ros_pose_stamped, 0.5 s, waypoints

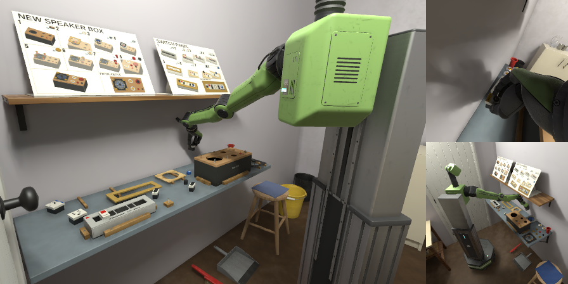R 364 -769 906, 22 -22 -95, -69 -72 0, 18, tips 16 31 124, 23 64 125, 7 64 125, -10 43 56. Base. Camera 384 550 1271, -11 -96 -25, -99 11 3
pose: {position: {x: 0.3636, y: -0.7693, z: 0.9056}, orientation: {x: 0.916, y: -0.369, z: 0.146, w: 0.059}}
gripper: {position: 0.0183}
thumb: {thumb_x: 0.0157, thumb_y: 0.0306, thumb_z: 0.1238}
index: {index_x: 0.0234, index_y: 0.0643, index_z: 0.1252}
middle: {middle_x: 0.0070, middle_y: 0.0637, middle_z: 0.1249}
ring: {ring_x: -0.0100, ring_y: 0.0428, ring_z: 0.0556}
base: {forward: 0.0000, left: 0.0000, turn_left: 0.000}

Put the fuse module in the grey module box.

pose: {position: {x: 0.3634, y: -0.7732, z: 0.9049}, orientation: {x: 0.926, y: -0.343, z: 0.140, w: 0.067}}
gripper: {position: 0.0028}
thumb: {thumb_x: 0.0185, thumb_y: 0.0605, thumb_z: 0.1109}
index: {index_x: 0.0214, index_y: 0.0490, index_z: 0.1200}
middle: {middle_x: 0.0056, middle_y: 0.0491, middle_z: 0.1186}
ring: {ring_x: -0.0107, ring_y: 0.0424, ring_z: 0.0560}
